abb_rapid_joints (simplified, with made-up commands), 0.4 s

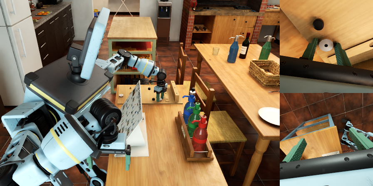R joints 134 58 -75 111 110 -114 -52, 421 -298 359, 0 -1 -100, -94 -34 0, 110. L joints 111 98 -109 83 95 -66 145, 307 691 25, 1 -1 -100, 32 95 0, 45. Torso joints 413. Base. Camera 699 -749 941, -31 80 -50, 93 37 2
T_ROB_R: MoveAbsJ [133.8,57.8,-75.4,110.6,110.5,-114.0,-51.7], v10, fine, tool0;
T_ROB_R: g_MoveTo 110.0;
T_ROB_L: MoveAbsJ [110.8,97.8,-109.3,82.6,94.7,-65.6,144.9], v10, fine, tool0;
T_ROB_L: g_MoveTo 45.4;
Set_torso [413.0];
Set_base [0.0,0.0,0.0];

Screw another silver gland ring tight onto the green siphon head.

T_ROB_L: g_MoveTo 0.5;
Set_base [0.0,0.1,0.0];
